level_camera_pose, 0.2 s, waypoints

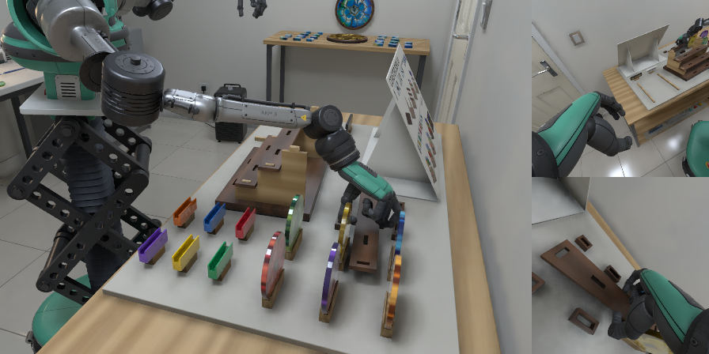R 196 464 684, -6 98 -20, 97 1 -26, 24, tips 17 19 107, 17 73 107, 6 44 67, -10 40 59, -21 40 54. L -59 186 1615, -15 92 -35, -92 0 40, 40, tips 15 -19 125, 23 -74 125, 6 -74 125, -10 -40 66, -22 -39 59. Base. Camera 501, 0 46 89, 100 -1 0
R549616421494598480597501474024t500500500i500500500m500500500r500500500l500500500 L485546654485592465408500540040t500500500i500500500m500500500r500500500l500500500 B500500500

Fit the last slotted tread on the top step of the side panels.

R549615421494598480597501474010t500506499i501494498m500500497r500500498l500501498 L485547654485592465408500540040
